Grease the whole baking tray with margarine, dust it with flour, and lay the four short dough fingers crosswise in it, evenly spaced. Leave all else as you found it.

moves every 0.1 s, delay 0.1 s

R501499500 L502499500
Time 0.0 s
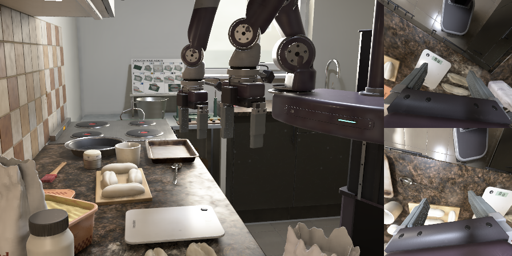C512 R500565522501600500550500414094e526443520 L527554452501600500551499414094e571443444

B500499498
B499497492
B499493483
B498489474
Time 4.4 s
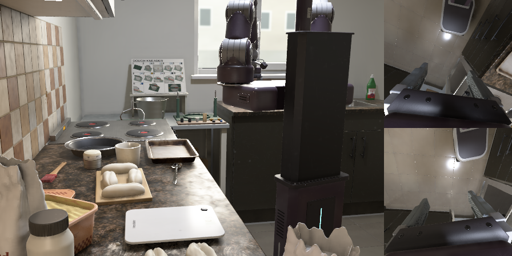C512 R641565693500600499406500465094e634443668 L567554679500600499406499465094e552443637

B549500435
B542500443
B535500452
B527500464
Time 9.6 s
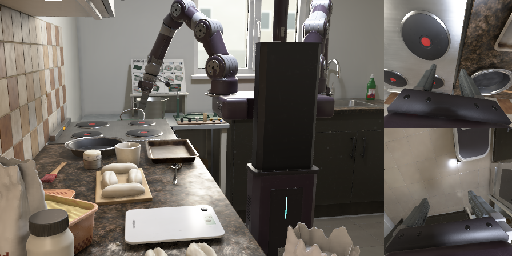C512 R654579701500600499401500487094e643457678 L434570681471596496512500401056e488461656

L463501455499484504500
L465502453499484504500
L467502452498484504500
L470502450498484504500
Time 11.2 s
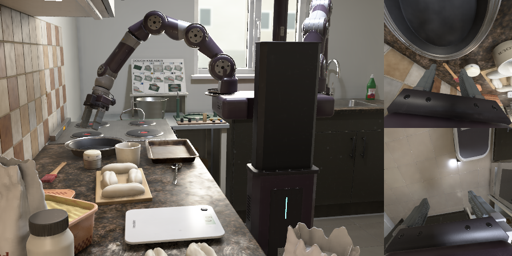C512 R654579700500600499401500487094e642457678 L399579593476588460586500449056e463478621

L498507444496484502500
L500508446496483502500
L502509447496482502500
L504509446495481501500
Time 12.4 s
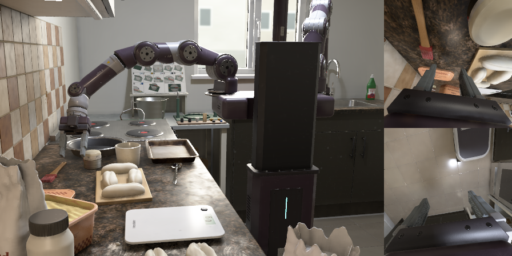C512 R654579700500600499401500487094e643457678 L401589544503582443600499504056e456506598

hold
L501499500
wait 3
L501498501
hold
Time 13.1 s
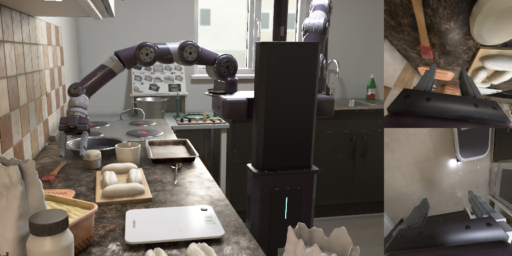C512 R654579700500600499401500487094e642457678 L401589544502582443600500503056e456506598

hold
hold
B500501500
B500509500
B500523500
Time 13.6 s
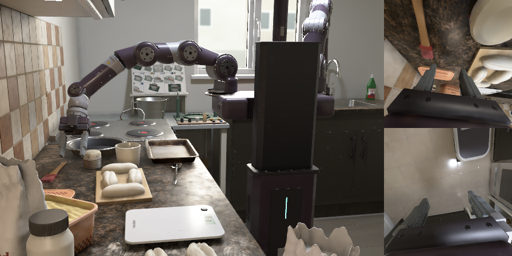C512 R654579700500600499401500487094e641457677 L401588544502582443600500503056e455506598

B500536500
L495504499 B500540500
B500535500
B500521500
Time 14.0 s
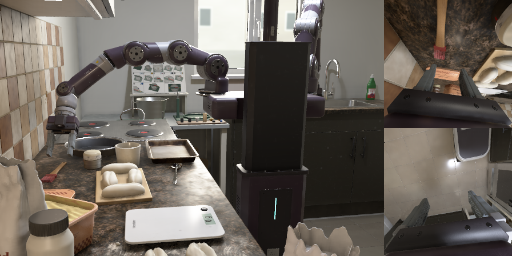C512 R639579698500600499401500486094e626457675 L386589542502582443600499503056e440506595

hold
hold
hold
hold
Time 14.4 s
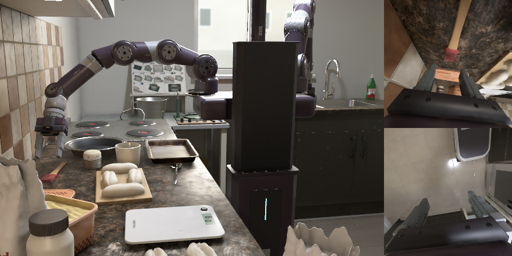C512 R638579698500600499401499487094e625457675 L385587542502582443600500504056e438504595

hold
L496503500
hold
hold
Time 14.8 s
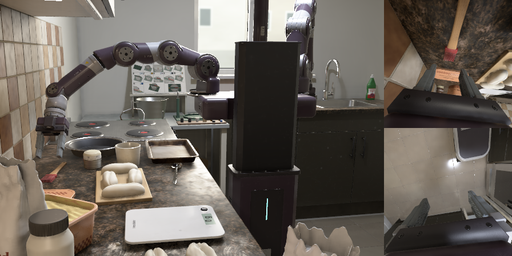C512 R636579698500600499401500487094e624457675 L383589542502582443600499503056e438506595

hold
hold
L500509499
L500517499
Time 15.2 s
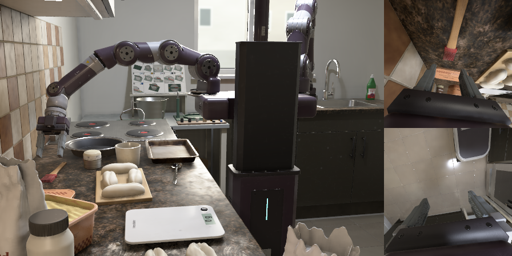C512 R636579698500600499401500487094e624457675 L383590542502582443600500503056e438507595

L501519499
L501516499
L502513499
L501508499
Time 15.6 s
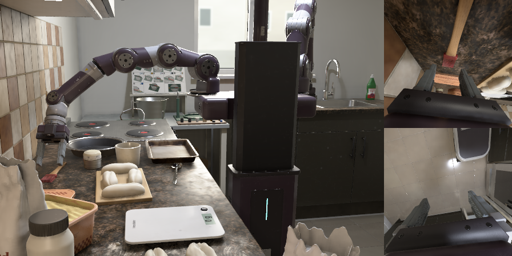C512 R636579698500600499401500487094e625457675 L384597541502582443600500504056e437513594

L501504500
hold
hold
hold
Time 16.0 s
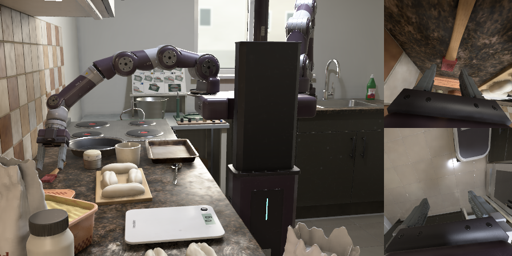C512 R636579698500600499401500487094e624457675 L384599541502582443600500503056e437514594

L501500500500499500500
L501502499
L501504498
L501504498499499501500
L501505499
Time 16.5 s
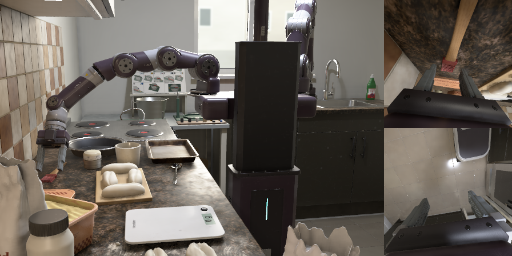C512 R636579698500600499401500487094e624457675 L384600540503582443600500505056e437517594

L501505500
L501504500
L501504500
L501505500
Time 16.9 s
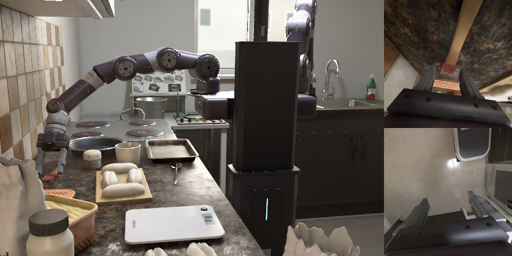C512 R636579698500600499401500487094e624457675 L384603540503582442600500505056e437519594

L501505500
L501504500
L501504501
L501499500
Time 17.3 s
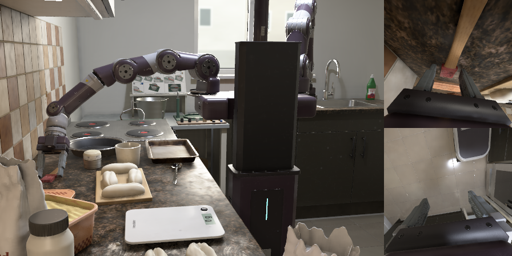C512 R636579698500600499401500487094e624457675 L384605540503582442600500505056e437521594

hold
hold
L501499501
hold
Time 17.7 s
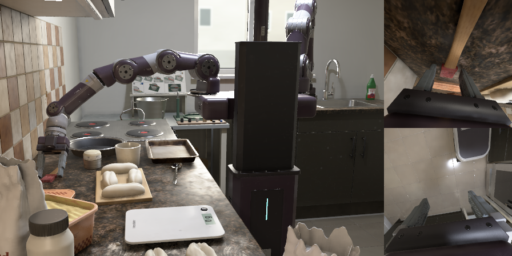C512 R636579698500600499401500487094e624457675 L384605540503582442600500505056e437521594

hold
L501499501500500500460
L501499501500500500460
L500499501500500500460
L500499500500500500490
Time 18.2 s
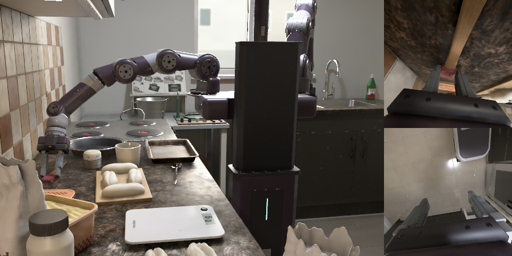C512 R636579698500600499401500487094e624457675 L384605540503582442600500505035e437521594

L501498500500500501490
L501491500500500501490
L501481500
L501471500
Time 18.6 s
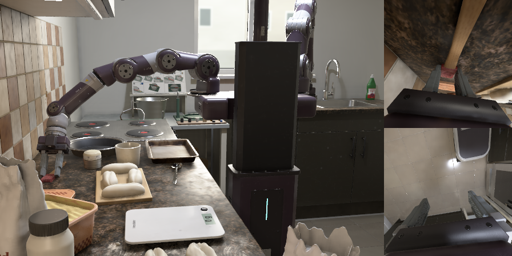C512 R636579698500600499401500487094e624457675 L383602540502581442600501505035e437517594

L502466500
L502467501
L501472501
L501479501
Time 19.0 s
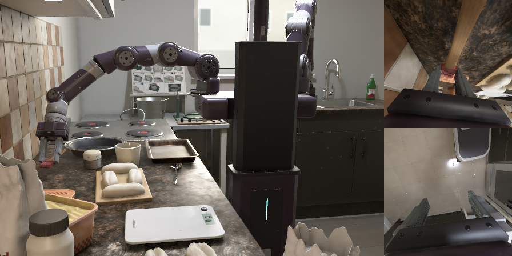C512 R636579698500600499401500487094e624457675 L384590540502582442600501505035e438506594

L501485500
L501491500
hold
hold
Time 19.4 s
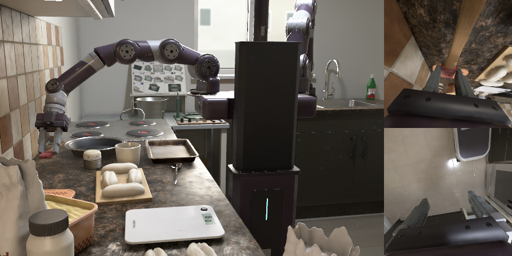C512 R636579698500600499401500487094e624457675 L384585540502582442600501505035e439503595

hold
L500498506501505499500
L499496511503509498500
L498494516504513497500
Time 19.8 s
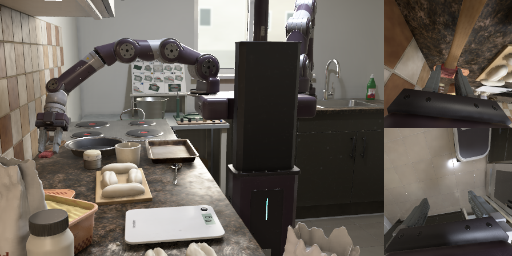C512 R636579698500600499401500487094e624457675 L383584542500583444600499498035e439501595

L497495519504516497500
L496495521504517497500
L496494521505517497500
L497495521505517496500
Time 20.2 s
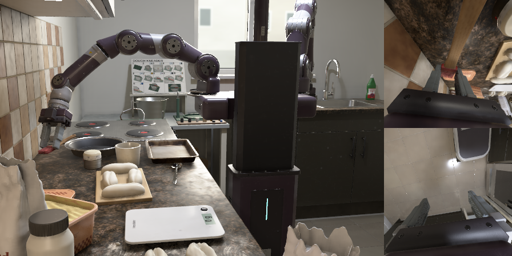C512 R636579698500600499401500487094e624457675 L381582550491586450596495474035e441494598

L497495520504517496500
L497494521504517497500
L497494521505517497500
L497494521505517496500
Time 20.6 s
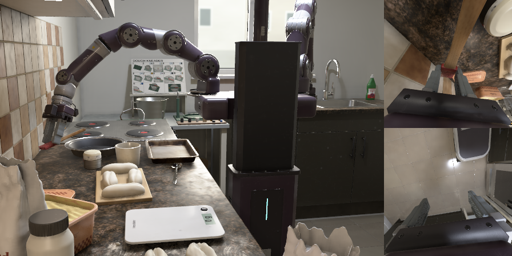C512 R636579698500600499401500487094e624457675 L379580560483590460585492447035e442488600

L496494521505517496500
L497495521504517497500
L497495521504517497500
L498494521505517497500
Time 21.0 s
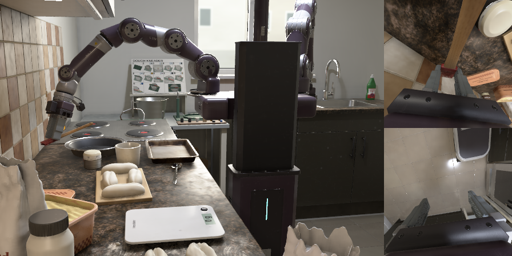C512 R636579698500600499401500487094e624457675 L378579568479593469571492430035e444484602

L498495521505517496500
L498494521505517496500
L498495522505517496500
L498494522504517497500
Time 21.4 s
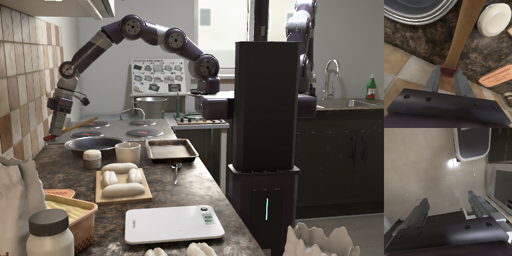C512 R636579698500600499401500487094e624457675 L376577578478596482547494412035e444482603

L498494521504517497500
L498494520505517497500
L499495519505516497500
L499496516504514497500
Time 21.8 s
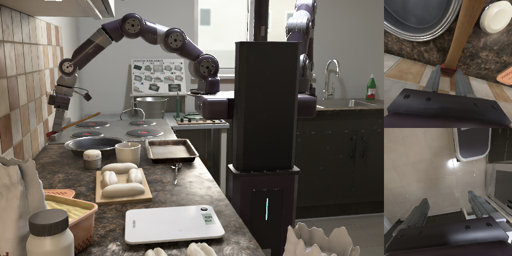C512 R636579698500600499401500487094e624457675 L375575586479597492527498404035e444481605

L499496513503511498500
L500497510502508498500
L501498507501505499500
hold
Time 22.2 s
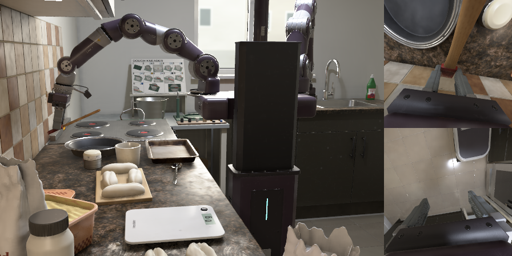C512 R636579698500600499401500487094e624457675 L375574590481598497515500401035e443481605

hold
hold
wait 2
B495500502
B487499504
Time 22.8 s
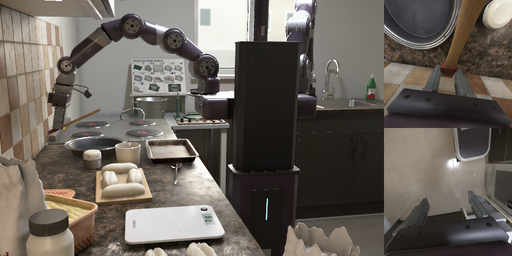C512 R636579698500600499401500486094e624457674 L375574590481598497515500401035e444481604

B478498508
L502498496 B470497511
B461496514
B453495516
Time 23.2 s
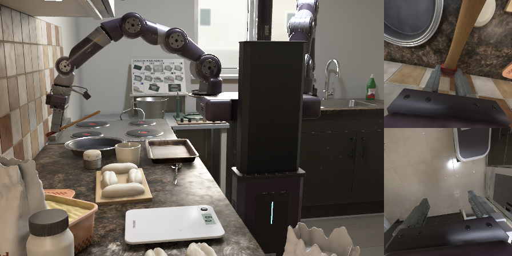C512 R637579688500600499401500483094e626457664 L379574572481598497518500402035e447481589

B446495519
B441494521
B436494523
B432493524
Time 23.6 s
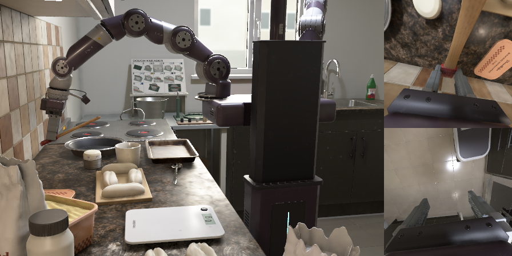C512 R638579668500600499403500477094e628457644 L388574537481598496524500403035e455481558

B430493525
B430492525
B429492525
B430493525
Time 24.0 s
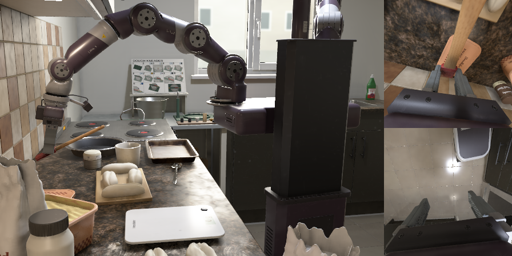C512 R642579645500600499405500470094e634457620 L402574495482598495531501405035e467481522

B433493524
B437493523
B442494521
B448495518
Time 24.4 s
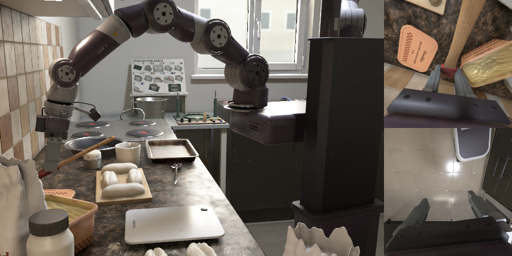C512 R647579621500600500407500463094e640457599 L419574454482598493538501407035e480481489

B456496516
B463497513
B472498510
B481498507
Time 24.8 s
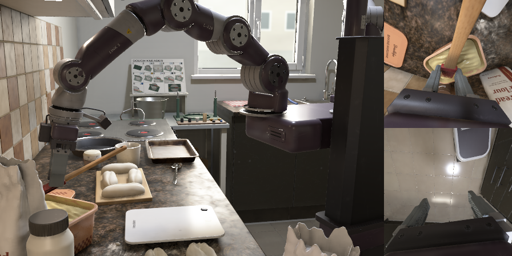C512 R650579611500600500408500460094e644457586 L427574437482598493541501409035e489481470

B490499504
hold
hold
hold
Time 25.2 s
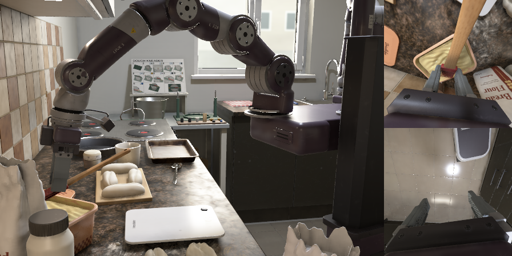C512 R650579610500600499409500459094e645457584 L429574434482598492542500409035e490481467

hold
hold
L497509501
L493518502500501500500
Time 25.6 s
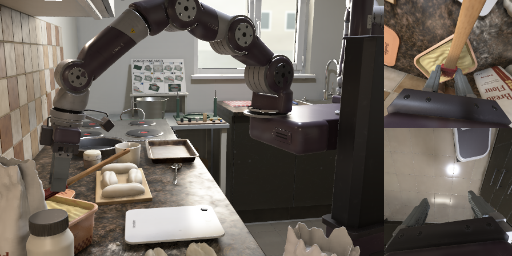C512 R650579609500600500409500460094e645457584 L428576434483598493542501409035e490482467

L493520502
L497515501
L501507501
hold
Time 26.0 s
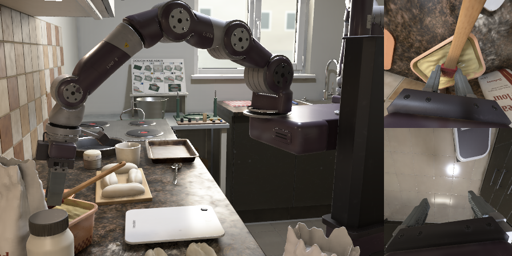C512 R650579609500600499409500459094e645457584 L426583434483598493541500409035e487487466

hold
L501499500
L500500500
L500502500
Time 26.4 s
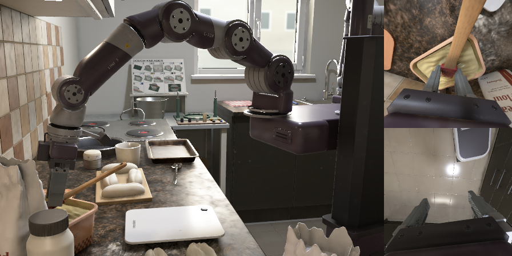C512 R650579609500600499409500460094e645457584 L426583434482598493541500409035e487488466

L500503501
L500504501
L500504501
L500504500
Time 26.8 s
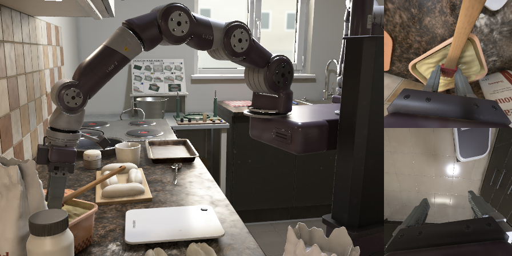C512 R650579609500600499409500460094e645457584 L426585435482598493541500409035e487489466

L501504500
L501498500
hold
L501497500
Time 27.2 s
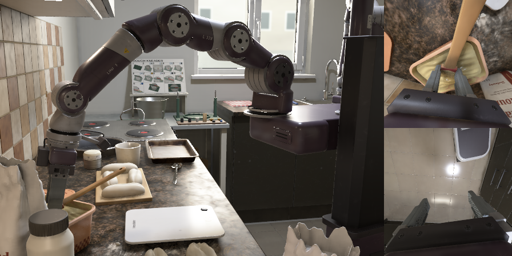C512 R650579610500600499409500460094e645457584 L426585434482598492541500409035e487489466

hold
hold
hold
L504499501
L506500503
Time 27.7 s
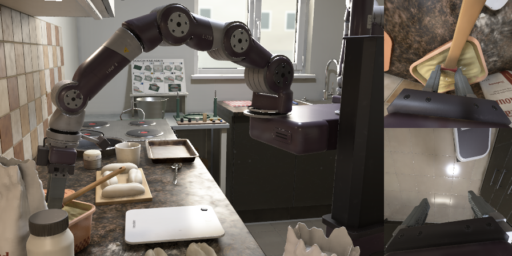C512 R650579609500600499409500460094e645457584 L426585435482598492541500409035e487489466

L509500504
L510499505
L511499505500500499500
L511498504
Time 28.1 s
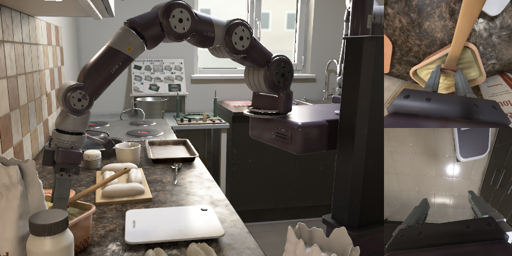C512 R650579609500600499409500460094e645457584 L429585436482598492541500409035e488486467

L508495503
L506492503
L504494502
hold
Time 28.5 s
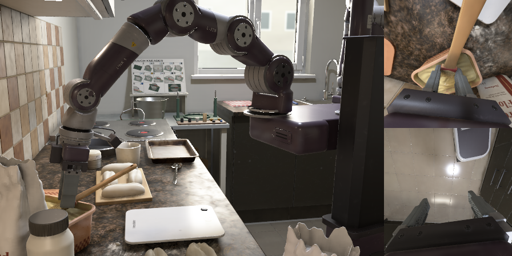C512 R650579609500600499409500460094e645457584 L432584437483598492541500409035e490483468

hold
hold
R486500497498499503460 L501485501
R470501494496498506460 L504473504500501500500
